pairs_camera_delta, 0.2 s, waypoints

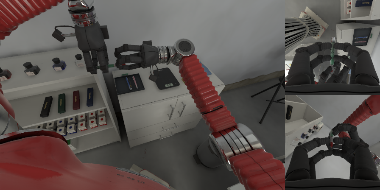R -95 -119 430, -99 13 -9, 8 -2 -100, 6, tips 18 -13 131, 18 9 131, -18 7 131, -18 -7 131. L -141 -90 432, 1 63 77, -17 -76 63, 3, tips 19 10 130, 18 -9 130, -18 -10 130, -18 10 130. Camera 1490, 0 -64 -77

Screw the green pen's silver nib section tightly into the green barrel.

R: position x=+0 y=+1 z=+4 rotation rx=-11.0 ry=+1.8 rz=-0.9 grip=-6 thumb thumb_x=+0 thumb_y=+6 thumb_z=-3 index index_x=+0 index_y=-9 index_z=-5 middle middle_x=+0 middle_y=-6 middle_z=-5 ring ring_x=+0 ring_y=+6 ring_z=-5 | L: position x=+0 y=+0 z=+0 grip=-3 thumb thumb_x=+0 thumb_y=-4 thumb_z=-2 index index_x=+0 index_y=+7 index_z=-5 middle middle_x=+0 middle_y=+9 middle_z=-5 ring ring_x=+0 ring_y=-8 ring_z=-5
